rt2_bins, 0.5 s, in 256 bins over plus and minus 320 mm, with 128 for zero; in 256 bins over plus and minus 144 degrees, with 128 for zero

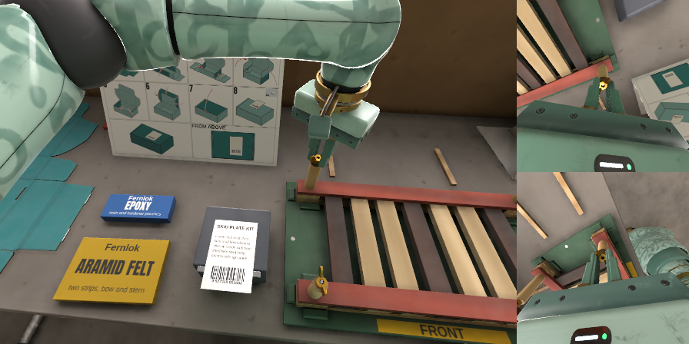R 267 -484 935, 0 0 -100, -96 28 0, 13. L 470 -76 965, 0 1 -100, 58 81 1, 13. Base. Head 5 52. Camera 174 6 1289, 61 5 -79, 9 -100 0

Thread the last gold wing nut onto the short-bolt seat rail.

0 128 128 128 128 128 71 255 128 128 128 128 128 71 255 128 128 128 128 128
